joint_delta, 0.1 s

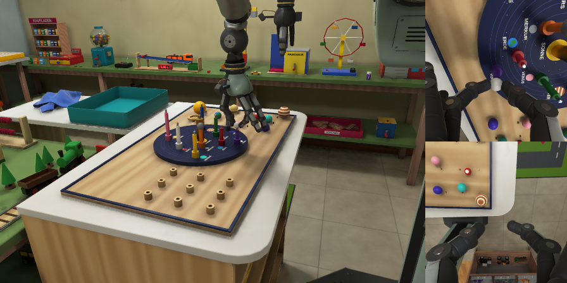R joints 141 67 -135 126 -82 17 -133, 409 -363 251, 0 0 -100, 10 -100 0, 31, tips 0 -25 145, 23 102 129, 0 23 146, -23 102 129. L joints 99 9 -115 99 -66 8 -17, 461 8 95, -4 2 -100, 96 -28 -4, 11, tips 0 15 144, 23 -89 140, 0 -14 146, -23 -78 145. Torso joints 760. Base. Camera 162 891 435, 36 -84 -40, -92 -38 -3

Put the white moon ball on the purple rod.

R500500500500500500500499t500500500i500500500m500500500r500500500 L499500499499501500499489t500479489i500499499m500532482r500499499 B500500500
